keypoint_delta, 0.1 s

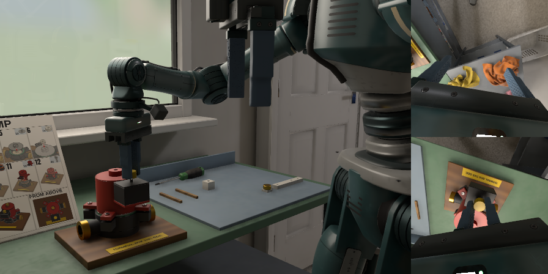R -159 220 841, 1 100 1, -35 1 -94, 23. L 47 28 467, 0 100 0, 13 0 -99, 110. Base. Camera 393, 0 17 99, 100 0 0

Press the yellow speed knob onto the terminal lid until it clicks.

R500506500497500492503500508 L500500500 B500500500
